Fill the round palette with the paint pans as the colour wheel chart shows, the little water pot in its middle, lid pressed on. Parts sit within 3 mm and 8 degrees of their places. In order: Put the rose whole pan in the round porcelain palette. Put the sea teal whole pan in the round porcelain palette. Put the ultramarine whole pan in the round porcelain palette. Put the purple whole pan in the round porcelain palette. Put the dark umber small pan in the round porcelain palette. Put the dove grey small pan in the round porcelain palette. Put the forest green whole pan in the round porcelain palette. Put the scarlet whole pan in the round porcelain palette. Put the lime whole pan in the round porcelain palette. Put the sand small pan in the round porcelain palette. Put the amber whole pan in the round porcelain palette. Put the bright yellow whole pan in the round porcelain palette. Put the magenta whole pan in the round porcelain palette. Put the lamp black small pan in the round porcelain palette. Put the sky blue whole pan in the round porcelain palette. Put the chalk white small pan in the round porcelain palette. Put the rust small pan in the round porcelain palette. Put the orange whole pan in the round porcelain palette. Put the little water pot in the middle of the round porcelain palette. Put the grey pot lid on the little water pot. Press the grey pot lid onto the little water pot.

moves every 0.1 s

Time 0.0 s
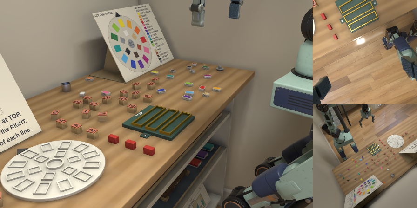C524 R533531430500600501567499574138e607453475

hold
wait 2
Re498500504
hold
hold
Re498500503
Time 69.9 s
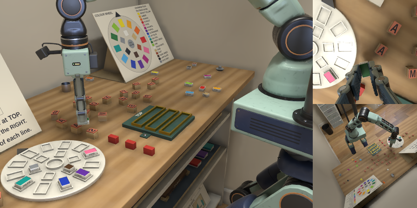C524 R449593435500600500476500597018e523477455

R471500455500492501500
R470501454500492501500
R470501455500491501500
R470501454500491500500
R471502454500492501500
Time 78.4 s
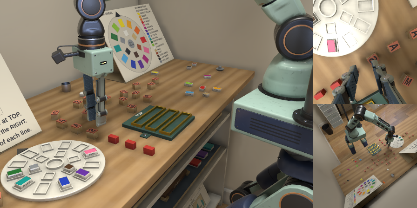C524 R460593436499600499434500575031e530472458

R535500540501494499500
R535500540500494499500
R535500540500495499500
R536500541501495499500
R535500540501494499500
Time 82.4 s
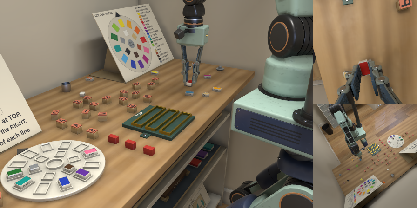C524 R528593512500600501408500540019e574457475

R465499459499501501500
R465500459499501500500
R465501459499502500500
R466500460
R466500460499501501500
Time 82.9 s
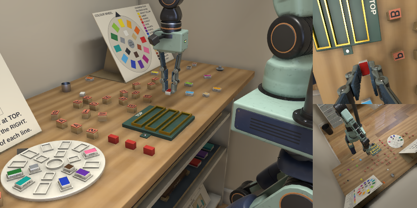C524 R509592489501600501409500542018e566458471

R465500459499502501500
R465500459
R466500459
R466500460499501501500
R466500460499502501500
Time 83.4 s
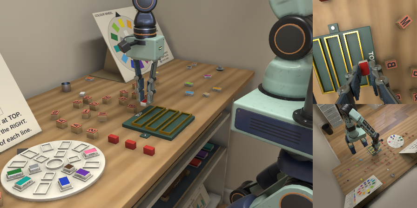C524 R490592467500600500411500545018e554461468

R466500459
R465500459500501500500
R466500460500502500500
R466500460
R467501460499501501500
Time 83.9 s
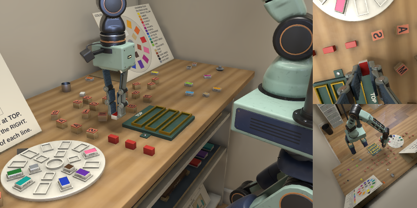C524 R471592445501600500412500547018e538467463

R467501460499502501500
R466502460
R467505461500501501500
R470509464500501501500
R479515475500501501500
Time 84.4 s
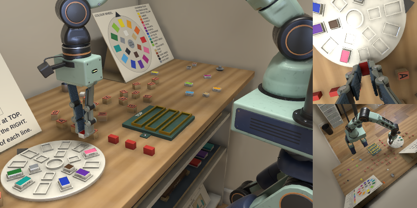C524 R453596424501600501413500550018e522478454

R488518487
R496512496
R499504499
hold
hold
R501502500
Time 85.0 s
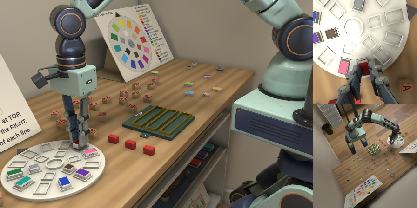C524 R451600422500600500413500550018e519482452

R501504500
R501506500500501500500
R501507500
hold
R500502501
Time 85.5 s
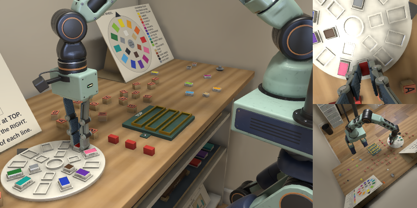C524 R452602422500600500414500551018e518483452

hold
hold
R500500500
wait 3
R500500500500500500515
R500500500500500500507
hold
hold
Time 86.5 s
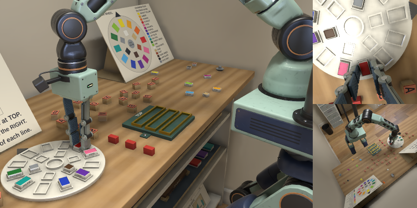C524 R452602422500600500414500551025e518483452

R500496502500501500500
R502484505500503500500
R508477513500506500508
R519479527500511500500
R527487540499516500500
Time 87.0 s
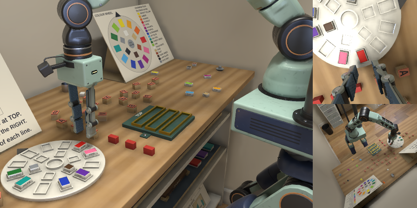C524 R456594428500600501419499559033e525476455

R529493545499517500500
R530497546500517499500
R529499545500517499500
R529500545500517499500
R530500546500518499500
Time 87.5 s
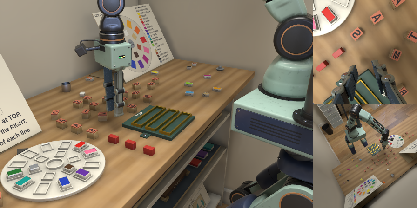C524 R472593453499600500443500582033e539466462

R530500546500518499500
R530500546501517499500
R530500546501517499500
R531500546500517499500
R530500545500517500500
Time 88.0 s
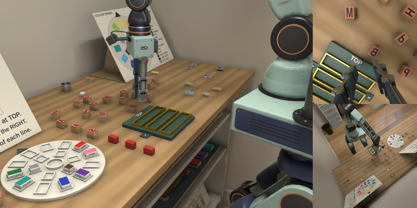C524 R489592478500600500473500596033e551461467

R530500546501517500500
R530500546501517499500
R531501546500517499500
R531500546500517500500
R530499545501517500500
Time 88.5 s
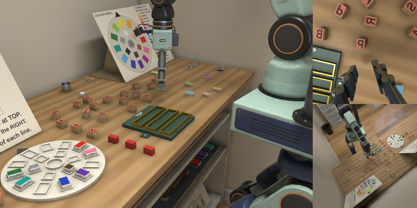C524 R506593503499600499505501600033e559460472

R530500546501518499500
R529501546500517499500
R530501546500517500500
R531502545501517500500
R530506544501517499500
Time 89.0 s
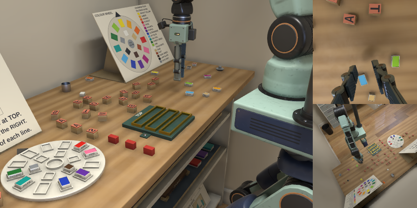C524 R522593528499600500538501593033e563462480

R527513541500517499500
R520520532500513500500
R511525517501507500500
R503523504
R500513499
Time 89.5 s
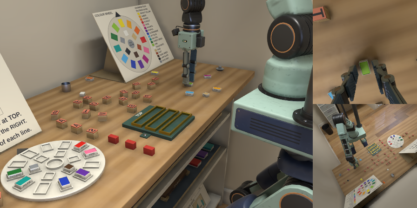C524 R531603542500600499555501583033e561468492

R500503499501500500500
hold
hold
R500500500500500500479
hold
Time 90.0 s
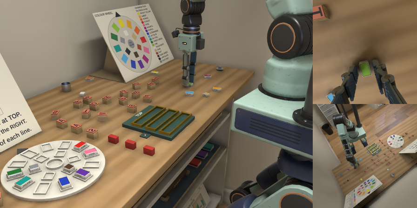C524 R531604542500600500555500583030e561468492

hold
hold
hold
hold
R499494500
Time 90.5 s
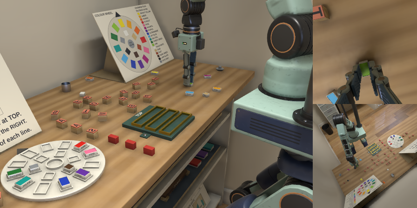C524 R531604542500600500555500583018e561468492

R498481498
R493473491500499500500
R482476478500497500500
R472484466500495500500
R467491460500495499500
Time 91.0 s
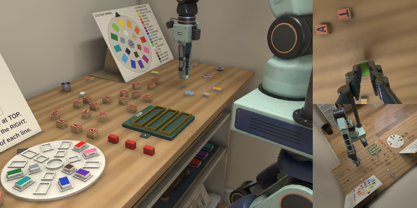C524 R524594533500600501552500586018e562463482

R467496458499495500500
R466499459499495500500
R466500458499495500500
R466500458499495500500
R466500458500495501500
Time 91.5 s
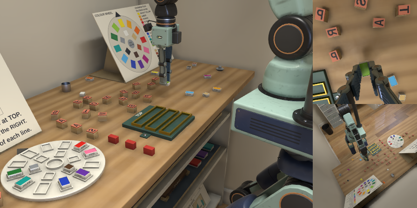C524 R505593510501600500543500590018e556461473

R466500459500495501500
R466500459499495501500
R466500459499495500500
R467500459499495500500
R466500457500495501500
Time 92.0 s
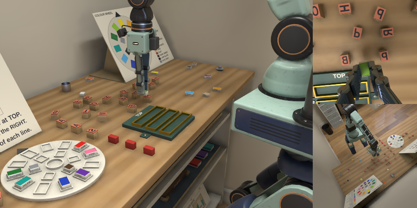C524 R487593487501600500535500594018e547463467

R467500458500495501500
R467500458499495500500
R466500458499495500500
R466501459500495501500
R467500458500495501500
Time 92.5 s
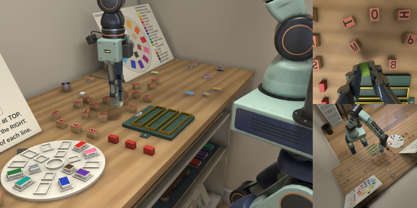C524 R470593467501600500527500596018e536468460

R466500458500495501500
R466500458499495501500
R467500459499495500500
R467500459500495500500
R466500458500495501500
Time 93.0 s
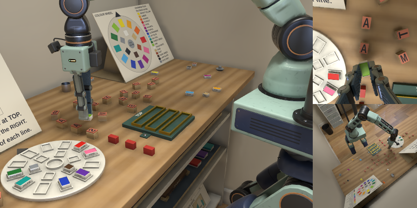C524 R452592444501600500517500599018e523477452

R467500459500496501500
R466500458499495501500
R467501458499495501500
R467502458500495501500
R467503459500495501500
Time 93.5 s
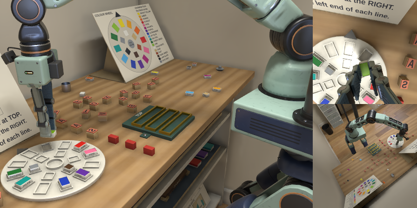C524 R431593419501600500507500600018e510493440

R467506460500495501500
R472511467500496501500
R481517478500497501500
R490518489
R496509497
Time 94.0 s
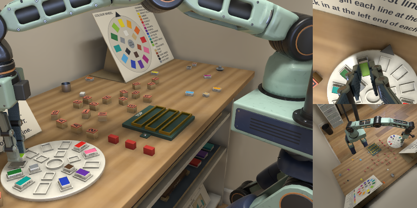C524 R419600403501600501501499600018e501515429

R499501500499500501500
hold
hold
R500502500
R499504500
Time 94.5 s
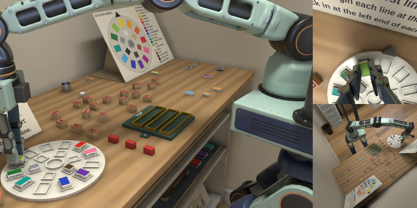C524 R419600403500600500501500600018e501514430

R499506500
R500507500
hold
R500504500
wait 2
R500502501
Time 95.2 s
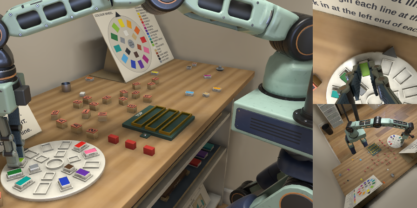C524 R419602403500600500501500600018e501515430

R501500501
hold
hold
R500502500
R500503500
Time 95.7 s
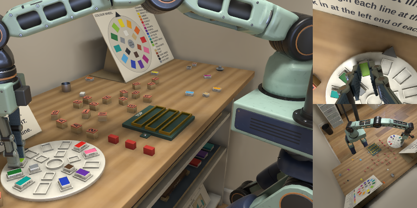C524 R419602404500600500501500600018e501515430

R500503500
hold
hold
R500502500500500500515
R500502500500500500507
hold
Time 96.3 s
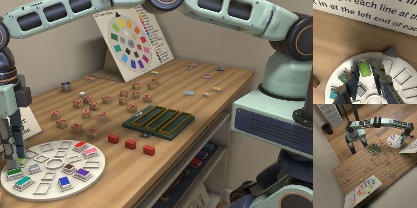C524 R419603404500600500501500600033e501515430

hold
R502492502
R505480504500501500500
R513475512500503500506
R527480524500505500500
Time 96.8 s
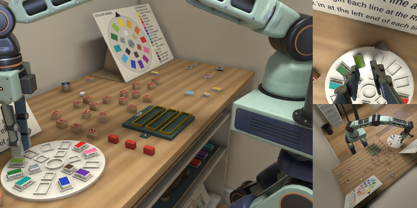C524 R423595407500600500504500600030e504507432

R537488533500507500500
R541493536500508499500
R541498536500507499500
R541500536500507499500
R542500537500507499500
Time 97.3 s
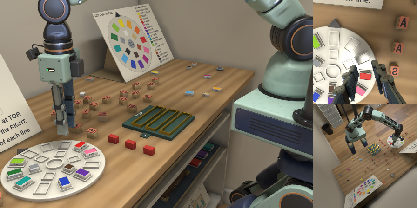C524 R443593425499600500516501599031e519481444

R540500536500507499500
R541500537500507498500
R541500535500507498500
R540500535501507499500
R541500536501507499500
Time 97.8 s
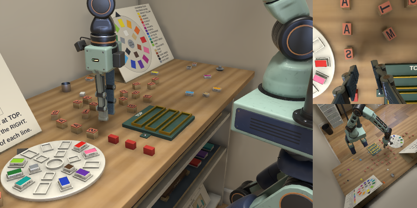C524 R468593447499600500531500595031e535468452

R541500536500507499500
R540500536500507499500
R540500536500508499500
R540500536500508499500
R540500537501507499500
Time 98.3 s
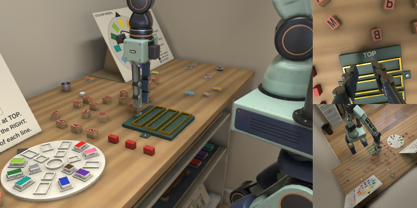C524 R491593467499600500544501590031e550460457

R540500536501507499500
R541500536500507499500
R541500537500507499500
R541500536500507499500
R541500536501507499500
